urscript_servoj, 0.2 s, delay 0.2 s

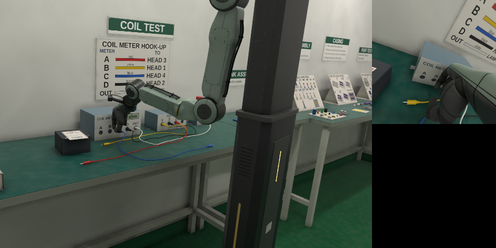R joints -9 -1 103 -20 -66 45, 587 38 60, 11 12 -99, 86 -51 4, 12, tips 22 34 128, 23 79 130, 8 52 89, -13 49 80. Torso joints 781. Base. Camera -566 1073 510, 57 -78 -25, -79 -60 8
servoj([-0.1559, -0.0208, 1.7919, -0.3425, -1.1606, 0.7842])
rq_move(228)
set_thumb([0.022, 0.034, 0.128])
set_index([0.023, 0.079, 0.130])
set_middle([0.008, 0.052, 0.089])
set_ring([-0.013, 0.049, 0.080])
set_torso([0.781])
set_base([0.000, 0.000, 0.0000])

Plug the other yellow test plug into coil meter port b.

servoj([-0.1014, -0.0239, 1.7662, -0.1663, -1.0990, 0.5267])
set_thumb([0.022, 0.033, 0.128])
set_base([0.000, 0.000, 0.0001])
